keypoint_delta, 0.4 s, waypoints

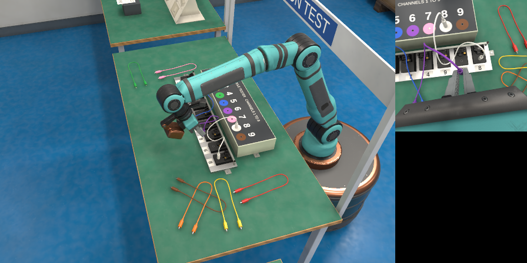R 13 1036 993, 50 86 9, 34 -10 -93, 11. Base. Camera 1962, 0 72 69, 100 0 0

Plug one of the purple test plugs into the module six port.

R511512489506495503496501522 B500500500
